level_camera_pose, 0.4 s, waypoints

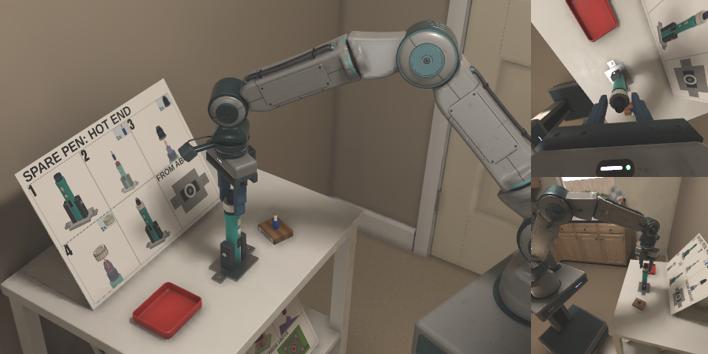R -61 986 1248, 0 100 0, -54 0 84, 43. Camera 1151, 0 60 80, 100 0 0
R485747562500600500446500584043

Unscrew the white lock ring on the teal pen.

R485747562500600500445500584000
